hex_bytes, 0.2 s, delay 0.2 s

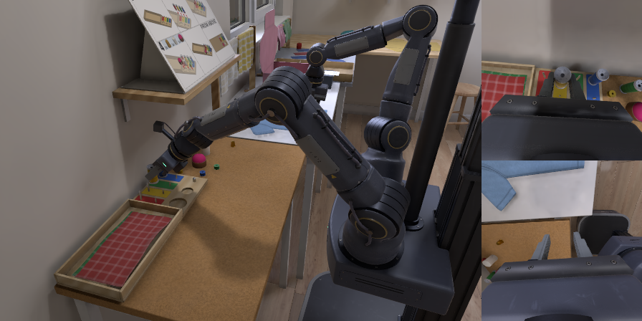R 238 513 1230, -9 100 3, 95 9 -29, 46. L -269 556 903, -69 69 22, 30 0 96, 28. Base. Camera 1405, -1 50 87, 100 1 0

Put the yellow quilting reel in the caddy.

80080080080080080095E83380183A800800800C80800800800
